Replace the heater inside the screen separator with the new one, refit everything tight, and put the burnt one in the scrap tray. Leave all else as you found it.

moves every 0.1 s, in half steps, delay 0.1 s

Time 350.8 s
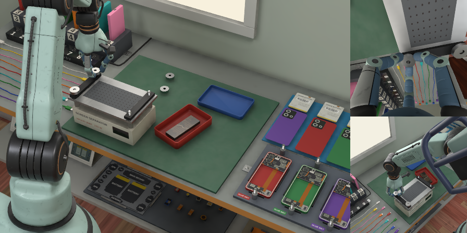C542 R433767608500600500400500491023t500480646i517510646m484511646e428658536

R501500502500610500500
R500500500500608500500
R502498499501608502500m514488492
R503498501501608502500
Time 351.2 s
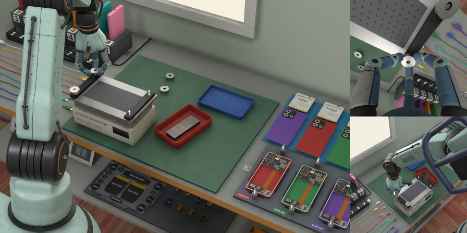C542 R433767608500600500426500567023t500481646i517510646m484511646e427658536

R502500499500610500500
R500500500500610500500
R500498500501608502500
R502498499501608502500m513487492
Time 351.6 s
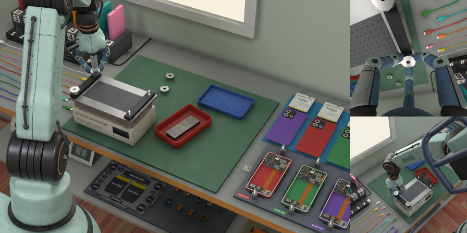C542 R433767608500600500500500600023t500480646i517509646m484511646e427658536

R502500499501608502500
R500500500501608502500
R502498499498610501500
R500500500498608501500
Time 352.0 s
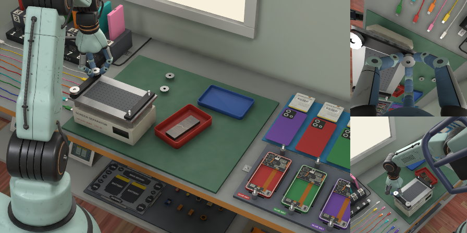C542 R433767608500600500574500567023t500480646i517509646m484510646e428658536

R499500498501608502500
R499498498503610501500
R499500498500608500500
R499500498500610500500
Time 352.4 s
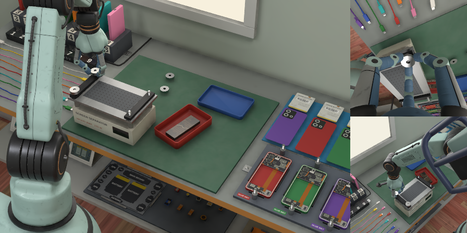C542 R433767608500600500600500492023t500480646i516510646m483510646e428658536

R500498500500610500500
R498498501501610502500
R498500501501608502500i486492492m514488491
R498500501500606500500
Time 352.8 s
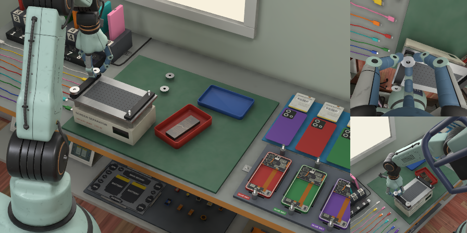C542 R433767608499600500561500420023t500480646i516510646m483510646e428658536

R498498501500590500500
R498498501500568500500
R499500503502540499500
hold
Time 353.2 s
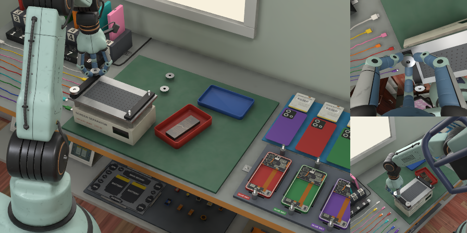C542 R433768608500600500513500401023t500480646i516510646m483510646e428658536

hold
hold
R501498502500498500500t500506498i493495497m507493496
R501498502500492500500t500499500i500499500m501500500
R499500503500470500500t500498500i502501500m498501500
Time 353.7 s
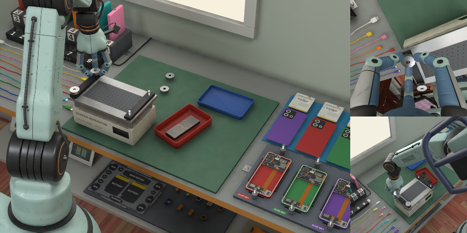C542 R433767608500600500514500401024t500479646i517510646m483510647e428658536

R498500501500444500500t500496500i504502500m497502500
R500500500500418500500t500496500m497502500
R500500500500398500500
R500500500499392498500i502501500m497502500
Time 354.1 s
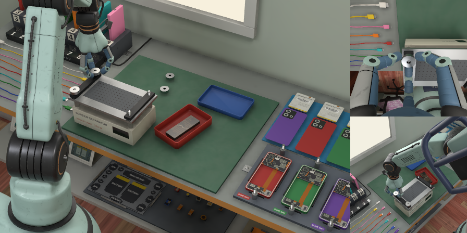C542 R433767608500600500567500425032t500475646i520512646m479512647e428658536

R500500500499392498500t500499500i502501500m498501500
R500500500500392500500i502501500
R500500500500392500500m499500500
R500500500500392500500
